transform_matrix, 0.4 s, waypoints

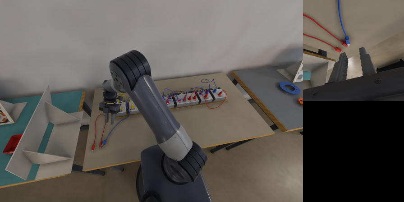R 359 344 131, -52 24 -82, -42 -91 0, 26. Base. Head -10 54. Camera 13 142 770, 58 -10 -81, -18 -98 0
matrix: 0.743 -0.416 -0.525 0.359 -0.342 -0.909 0.237 0.344 -0.576 0.004 -0.818 0.131; gripper: 0.026
base: 0.000 0.000 0.000
head: -0.176 0.943

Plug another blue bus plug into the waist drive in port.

matrix: 0.443 -0.540 -0.716 0.326 -0.289 -0.842 0.456 0.378 -0.849 0.005 -0.529 0.049
head: -0.174 0.943
